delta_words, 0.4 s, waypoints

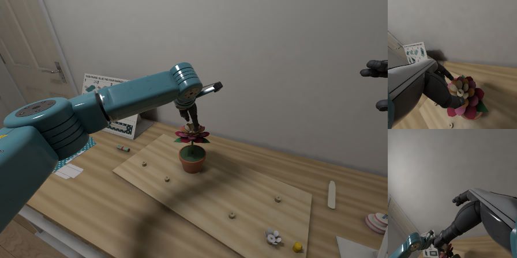R 299 92 275, -88 3 47, 45 -23 86, 96, tips 15 -12 123, 21 106 124, 4 106 125. L -8 319 533, 24 97 10, 45 -2 -89, 35, tips 15 -12 124, 15 -82 125, 6 -43 74. Base. Camera 549, 0 54 84, 100 0 0

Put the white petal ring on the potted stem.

R right 0 L left 17 up 32 near 9 tipaway 0 open 1t500501500i500500500m500500500 B500500500
